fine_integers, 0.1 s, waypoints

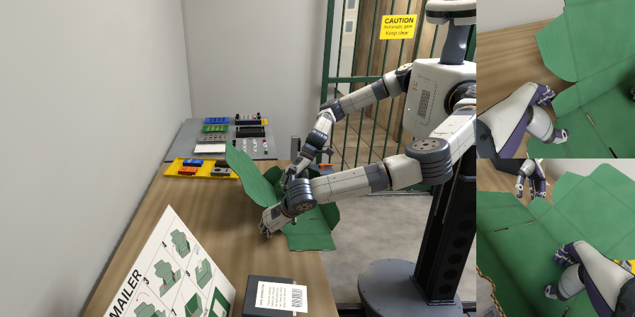R 573 60 869, -3 14 -99, 90 43 4, 53, tips 15 13 125, 21 81 125, 5 81 125, -13 81 122, -27 84 109. L 665 295 889, -32 -48 -82, -95 15 28, 65, tips 15 -7 124, 21 -87 125, 4 -87 125, -12 -88 122, -28 -90 109. Base. Camera 787 1167 1528, 1 -91 -42, -100 0 -3
57332,6028,86877,-16216,-25694,-1628,5348,1477,1264,12460,2133,8099,12525,458,8124,12505,-1287,8144,12202,-2748,8365,10937,66530,29462,88920,17297,-18614,1855,6525,1524,-663,12439,2062,-8717,12547,393,-8659,12545,-1246,-8777,12166,-2778,-8961,10911,0,0,0

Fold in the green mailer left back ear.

57275,5915,86124,-16343,-25625,-1659,5454,1497,1159,12503,2129,8150,12490,472,8194,12526,-1281,8149,12190,-2728,8339,10910,66618,29437,88856,17278,-18649,1816,6535,1536,-630,12438,2067,-8719,12543,386,-8708,12544,-1250,-8744,12167,-2793,-9003,10904,1,0,-1
